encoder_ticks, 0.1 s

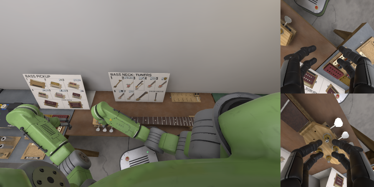R joints -49 -4 35 78 135 122 61, 388 141 81, 17 12 -98, -59 81 0, 23, tips 18 -19 147, 18 19 147, -18 19 146, -18 -18 146. L joints 35 -23 67 69 119 149 17, 386 412 134, 0 -1 -100, -39 92 0, 55, tips 19 36 147, 18 -36 147, -18 -36 147, -18 35 147. Torso joints 845. Base. Head -16 57. Camera 100 -17 798, 52 -15 -84, -28 -96 0
1488,2003,2449,2940,3588,3432,2737,23,18,-19,147,18,19,147,-18,19,146,-18,-18,146,2447,1787,2810,2833,3403,3745,2240,55,19,36,147,18,-36,147,-18,-36,147,-18,35,147,845,0,0,2048,1866,2697

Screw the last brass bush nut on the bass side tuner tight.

1516,1988,2478,2914,3673,3415,2400,23,18,-19,147,18,19,147,-18,19,146,-18,-19,146,2447,1788,2805,2836,3406,3741,2243,55,19,36,147,18,-35,146,-18,-36,147,-18,35,147,847,0,0,2048,1866,2697
